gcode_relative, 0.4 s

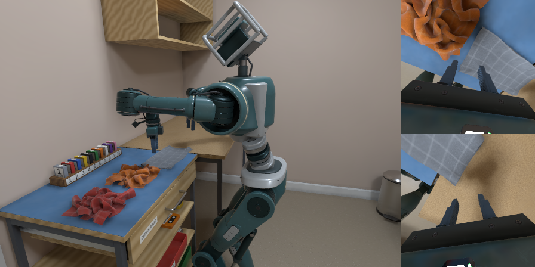R 426 -320 931, 8 0 -100, 83 -56 7, 44. L 449 41 907, 2 -4 -100, 39 -92 4, 46. Base. Camera -217 1005 1303, 38 -88 -27, -92 -39 -2

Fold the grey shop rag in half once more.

T2 G91 G1 X7.9 Y-11.4 Z-42.7 A-0.7 B0.4 C-11.1 S45.9
